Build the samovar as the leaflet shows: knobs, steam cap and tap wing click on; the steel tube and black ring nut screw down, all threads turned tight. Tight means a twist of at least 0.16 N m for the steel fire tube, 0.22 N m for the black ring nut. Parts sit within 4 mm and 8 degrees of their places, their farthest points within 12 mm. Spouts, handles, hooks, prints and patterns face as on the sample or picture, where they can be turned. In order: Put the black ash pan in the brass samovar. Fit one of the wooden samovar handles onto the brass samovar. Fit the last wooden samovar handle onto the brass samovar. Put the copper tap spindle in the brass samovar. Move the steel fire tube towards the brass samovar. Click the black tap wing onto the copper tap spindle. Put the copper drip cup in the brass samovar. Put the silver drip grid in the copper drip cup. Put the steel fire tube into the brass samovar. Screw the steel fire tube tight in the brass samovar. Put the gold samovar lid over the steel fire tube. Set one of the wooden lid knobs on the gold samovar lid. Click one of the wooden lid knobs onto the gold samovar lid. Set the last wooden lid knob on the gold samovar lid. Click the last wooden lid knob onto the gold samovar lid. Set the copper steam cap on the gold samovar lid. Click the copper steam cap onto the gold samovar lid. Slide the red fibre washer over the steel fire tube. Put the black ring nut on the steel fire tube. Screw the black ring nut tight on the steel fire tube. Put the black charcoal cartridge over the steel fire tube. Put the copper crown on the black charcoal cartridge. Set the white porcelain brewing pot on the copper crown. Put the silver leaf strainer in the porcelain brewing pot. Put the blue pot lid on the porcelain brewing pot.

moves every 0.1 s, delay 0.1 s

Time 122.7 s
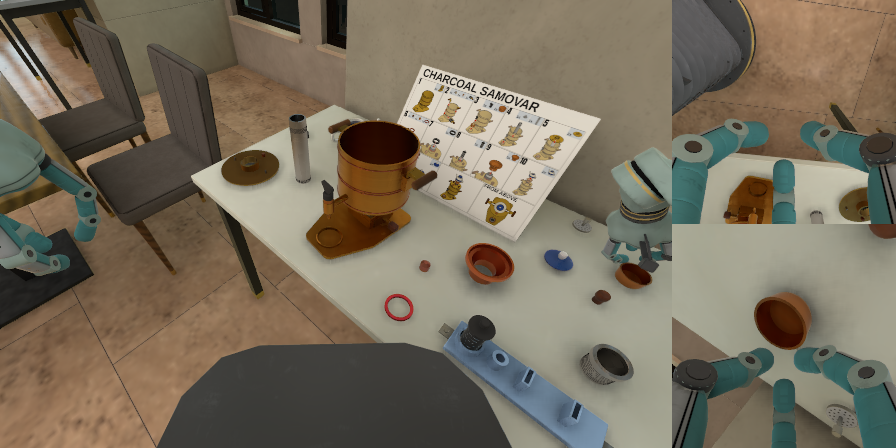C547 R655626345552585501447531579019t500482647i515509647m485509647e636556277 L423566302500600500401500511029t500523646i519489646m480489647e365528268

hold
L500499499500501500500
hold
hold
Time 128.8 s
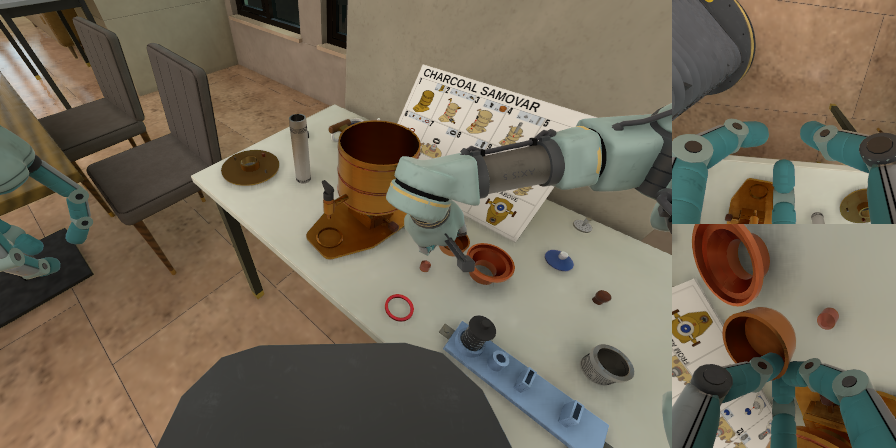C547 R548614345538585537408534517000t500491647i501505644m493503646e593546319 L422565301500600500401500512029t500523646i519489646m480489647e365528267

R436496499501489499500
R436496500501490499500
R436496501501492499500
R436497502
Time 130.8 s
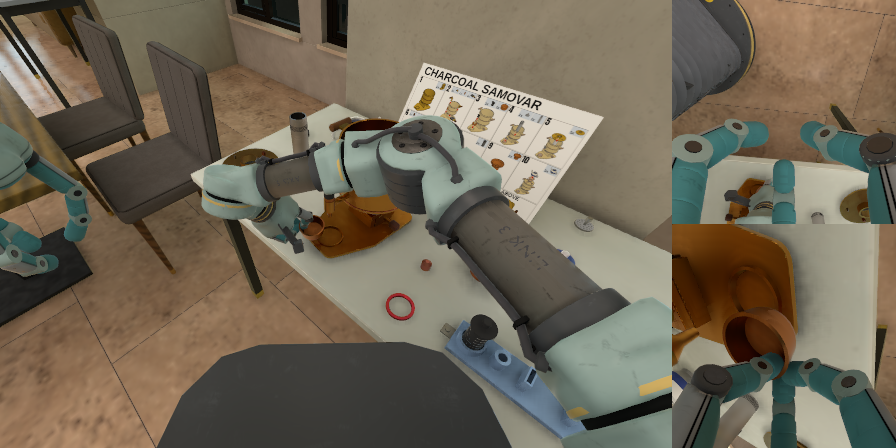C547 R479626363532583545407536500000t500491647i501505644m493504646e527555323 L422564301500600500401500512029t500523646i519489646m480489647e366527267

Rt501510495
Rt501509495i497494497
Rt501509495m507495496
Rt501509495m508495495
Rt501509495
Rt501509495
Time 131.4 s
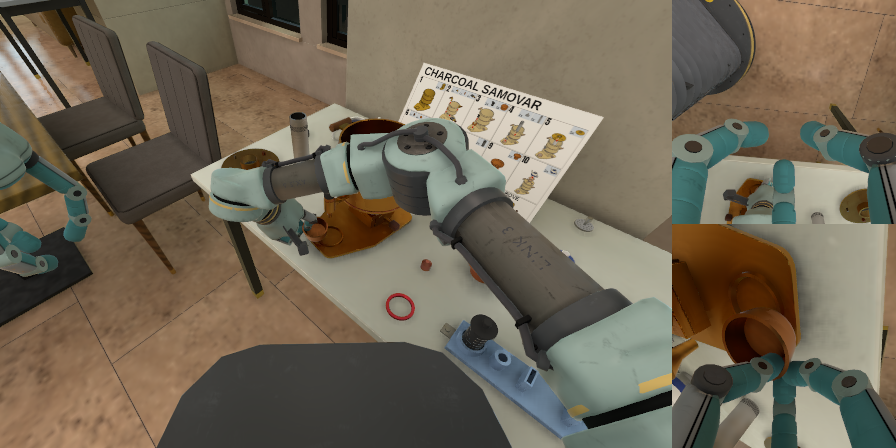C547 R481628363532583545406535500000t500491647i502506644m494504646e528555323 L422564301500600500401500512029t500523646i519489646m480489647e366527267

R502498499t501509495
Rt501509496
Rt501509496
R501498499t501509495
Rt501509495
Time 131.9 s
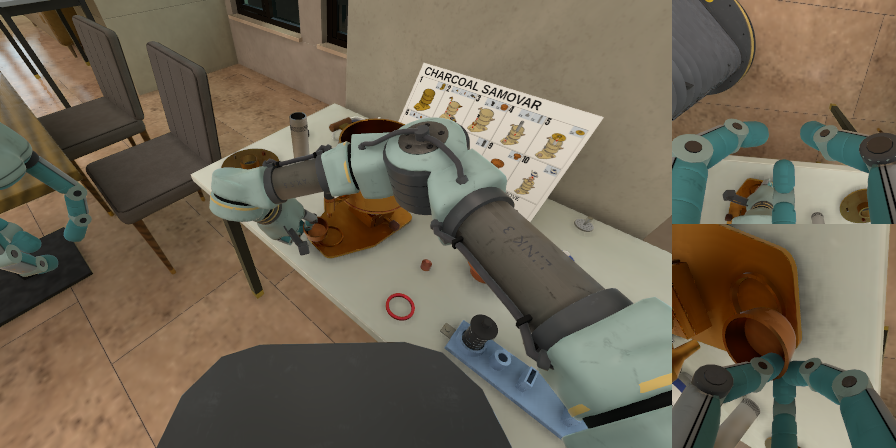C547 R482627363532583545406535500000t500491647i502506644m494504646e529555323 L422564301500600500401500512029t500523646i519489646m480489647e366527267

Rt501509495
Rt501509495
R502499499t501509495
R505500500t501509495
R509501501t501509495
R514503502
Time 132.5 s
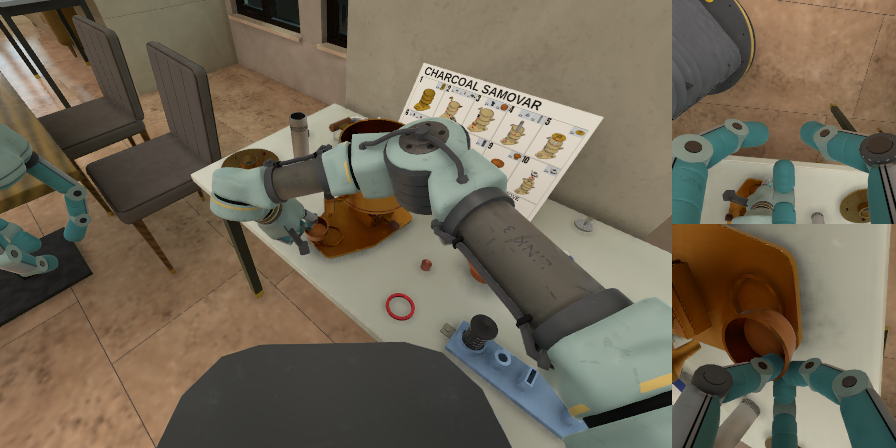C547 R482627364532583545406535500000t500491647i502506644m494504646e529555323 L422564301500600500401500512029t500523646i519489646m480489647e366527267

R517505503
R518506503t501509496
R515506502t501509496
R510507501t501509496
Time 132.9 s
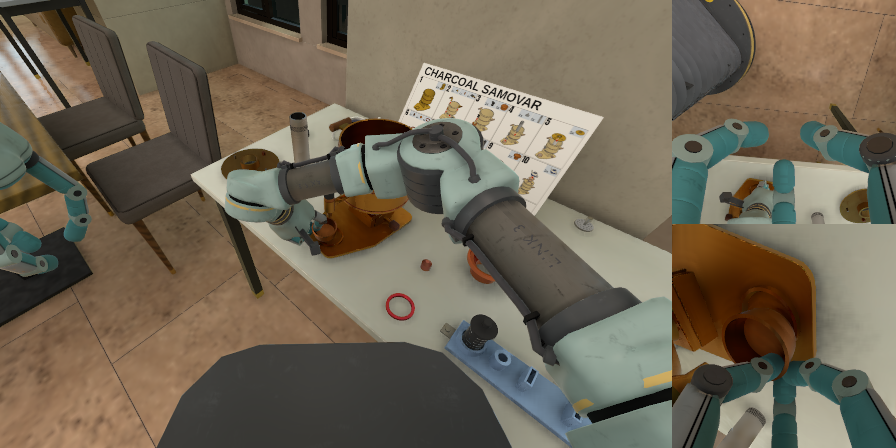C547 R487630365532584545406535500000t500491647i502506644m494504646e534556324 L422564301500600500401500512029t500523646i519489646m480489647e366527267

R505506500t501509495
R502505499t501509495
R501502499t501509495
Rt501508495
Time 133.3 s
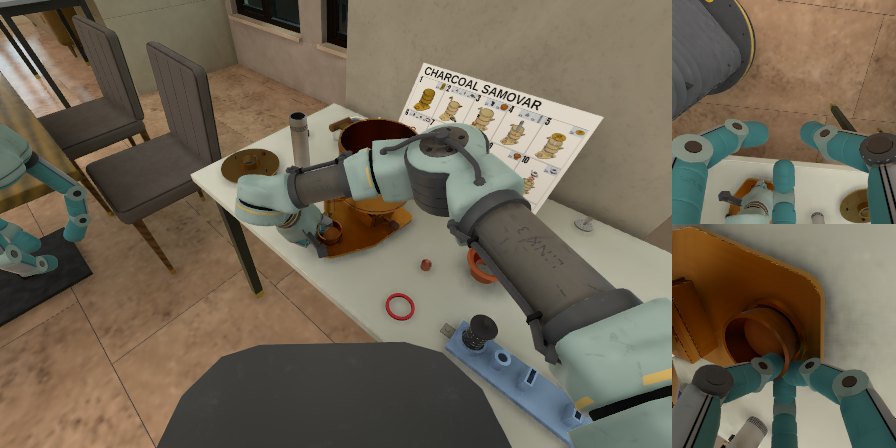C547 R490632365532583545406535500000t500491647i502506644m494504646e536558325 L422564301500600500401500512029t500523646i519489646m480489647e366527267

Rt501508495
Rt501509495
Rt501509496
Rt501509496
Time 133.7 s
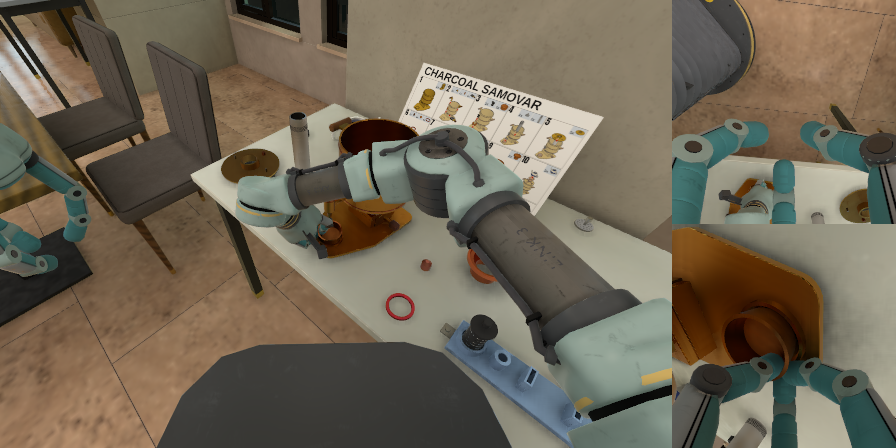C547 R490633365532583545406535500000t500491646i502506644m494504645e536558325 L422564301500600500401500512029t500523646i519489646m480489647e366527267

Rt500504498i498497499m504497498
Rt500500499i499500500m501500500
Rt500498500i501501500m499501500
Rt500498500i503501500m498501500
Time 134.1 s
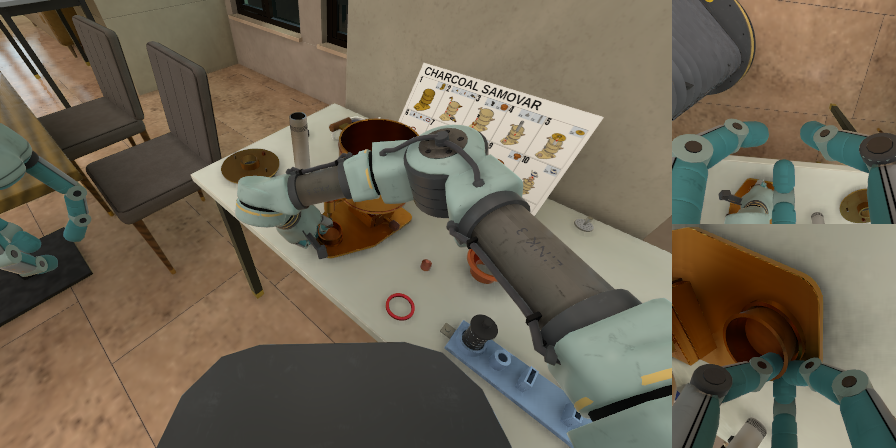C547 R490633365532583545406535500000t500490647i502506644m494504646e536558325 L422564301500600500401500512029t500523646i519489646m480489647e366527267

Rt500497500i504502500m496502500
Rt500496500i504502500
Ri505501501m497502500
Ri506500502
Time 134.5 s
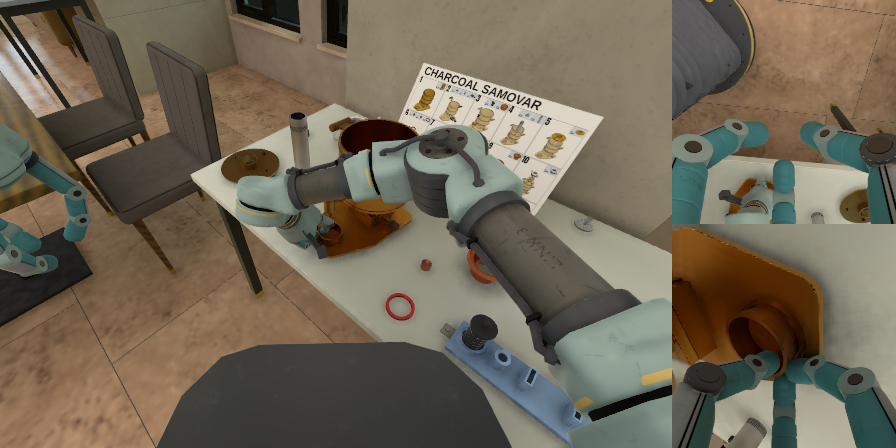C547 R490633365532583545406535500007t500487647i505508644m490506646e536558325 L422564301500600500401500512029t500523646i519489646m480489647e366527267

Ri505500502m498501501
Ri504500501m498501500
R501498499
R500496499i503500501m499500500
R499494499
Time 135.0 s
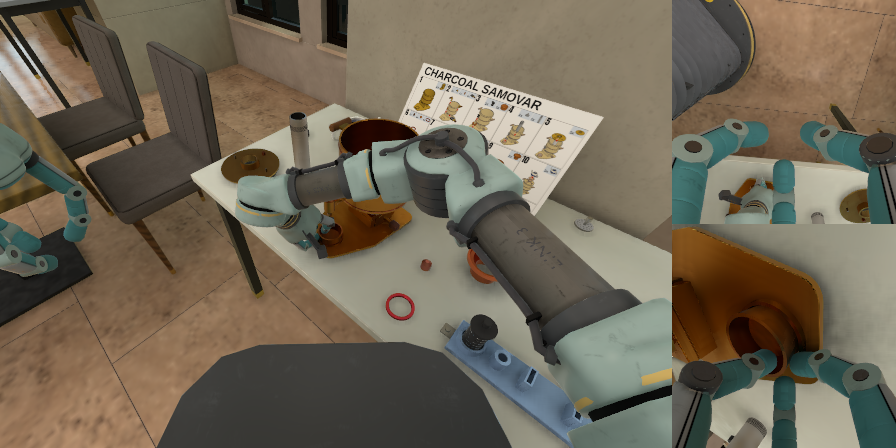C547 R490633365532583545406535500013t500485647i511508646m487508646e536558325 L422564301500600500401500512029t500523646i519489646m480489647e366527267

R498491499
R497489498
R495488498
R494488498
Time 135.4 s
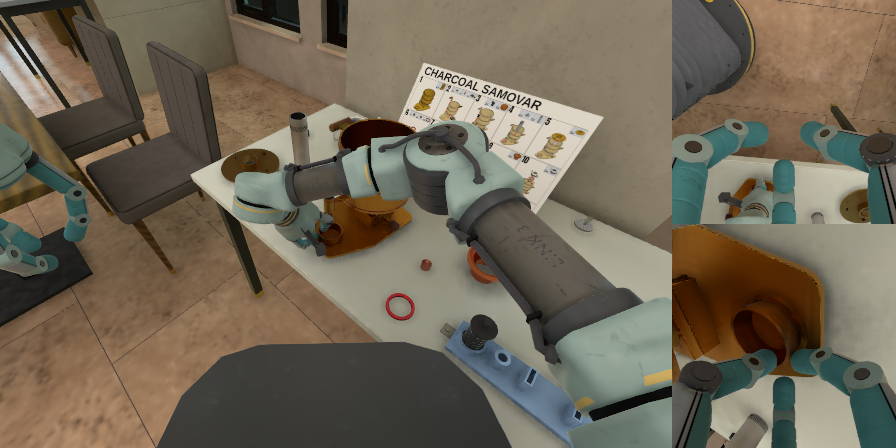C547 R489631365532583545406535500014t500485647i513508647m487508646e535557325 L422564301500600500401500512029t500523646i519489646m480489647e366527267

R493488498
R492489497
R491491497
R492491496t500493500i506503500m494503500
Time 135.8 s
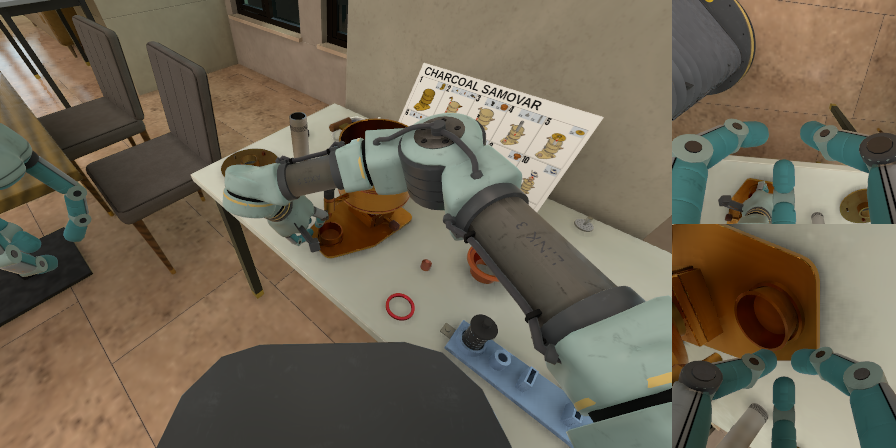C547 R486627365532583545406535500014t500485647i513508647m487508646e533554324 L422564301500600500401500512029t500523646i519489646m480489647e366527267

R493491496
R497491494m495503500
R500491493
R504491491i501501500
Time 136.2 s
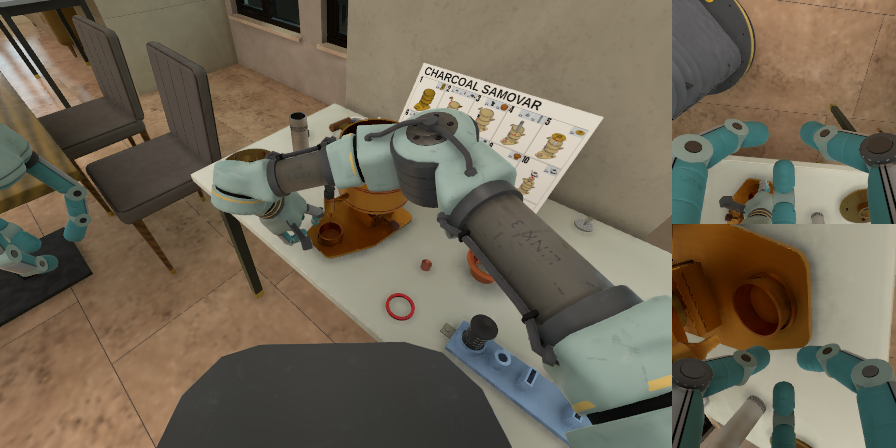C547 R483624364532583545406535500026t500478647i518510647m482510646e530552324 L422564301500600500401500512029t500523646i519489646m480489647e366527267

R507492490
R510492489
R512493488499500500500
R515493487
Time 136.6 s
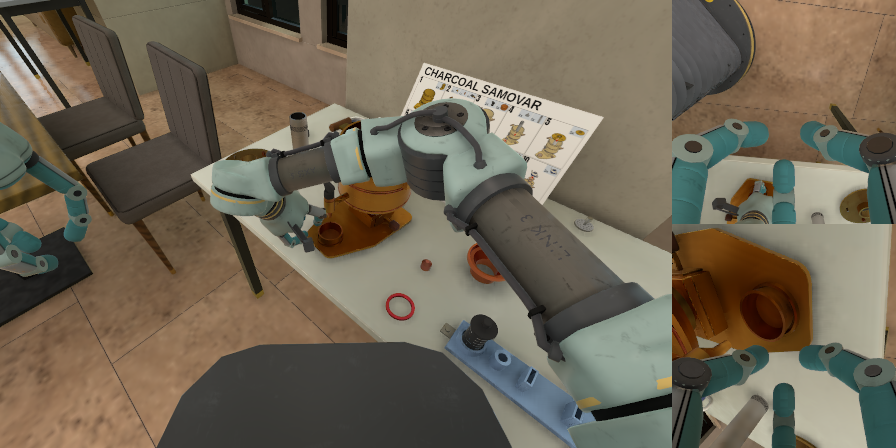C547 R485621360532583545406535500028t500478647i519511647m481511646e533550324 L422564301500600500401500512029t500523646i519489646m480489647e366527267

R519493486
R523493485499501499500
R528492483
R534492481
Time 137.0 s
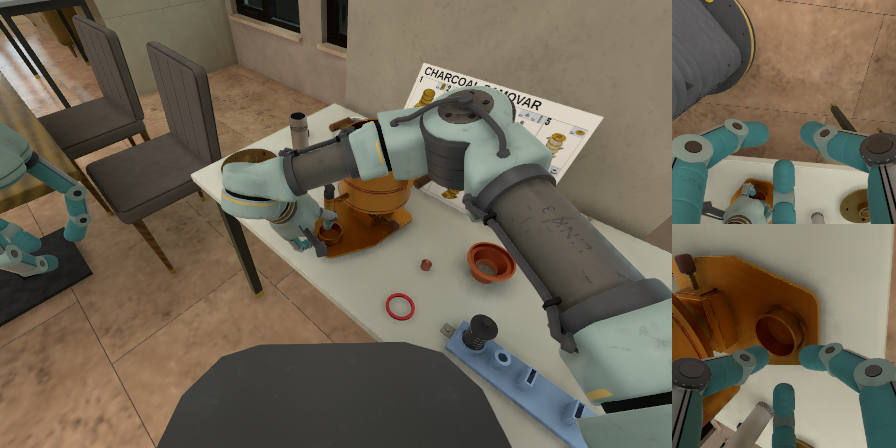C547 R491619356532584544407536500028t500478647i519511647m481511646e539547325 L422564301500600500401500512029t500523646i519489646m480489647e366527267

R540491480498500500500
R548490480
R554490480498501500500
R558491480498502499500
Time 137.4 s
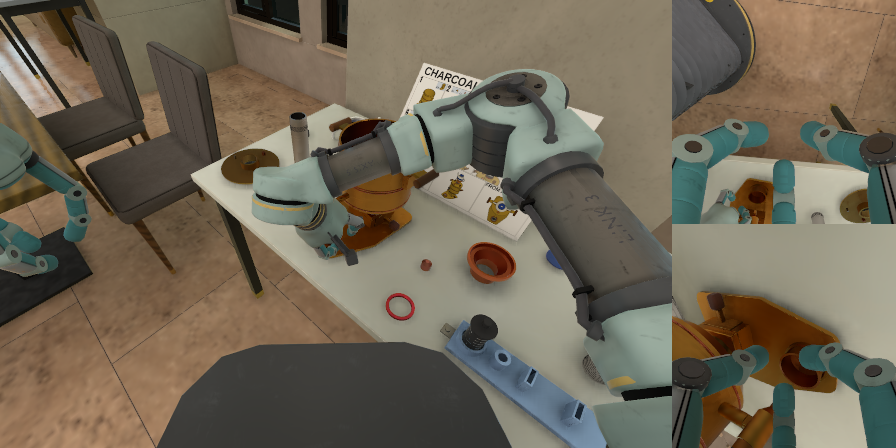C547 R505616349532584543407536499028t500478647i519511647m481511646e552543327 L422564301500600500401500512029t500523646i519489646m480489647e366527267

R561491482498503499500
R562491485498504500500
R564491488499505501500
R564492491499506501500
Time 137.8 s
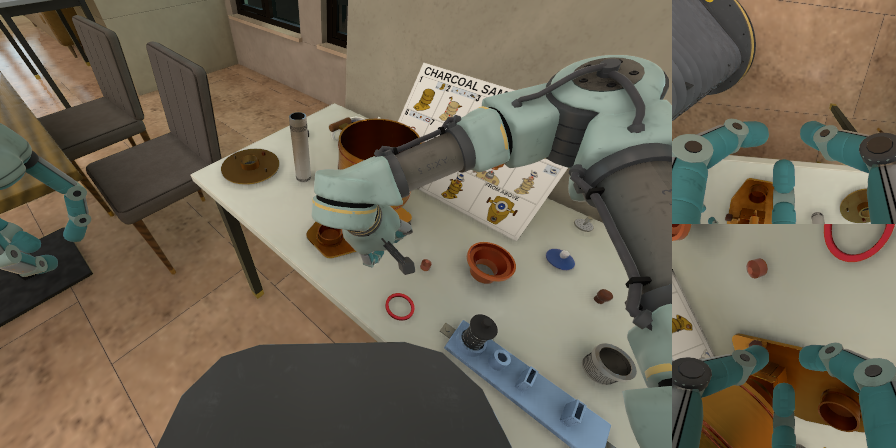C547 R526614343534585540407536501028t500478647i519511647m481511646e572539325 L422564301500600500401500512029t500523646i519489646m480489647e366527267

R565493493499506501500
R565493496499506501500
R565493499500507501500
R565494501500507500500e556496465
